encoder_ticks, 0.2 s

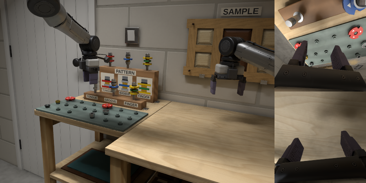R joints -13 8 -32 122 0 -106 32, 250 -99 129, 0 0 -100, 0 -100 0, 94. L joints 19 64 -49 88 64 -64 -32, 401 492 118, 0 0 -100, -77 -63 0, 60. Torso joints 775. Base. Camera -631 189 325, 97 7 -24, 8 -100 3
1895,2142,1689,3431,2046,845,2417,94,2266,2776,1496,3050,2775,1315,1689,60,775,0,0,2048

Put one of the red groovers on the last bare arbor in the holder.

1895,2142,1689,3431,2046,845,2417,94,2261,2752,1512,2924,2807,1353,1675,60,775,0,0,2048
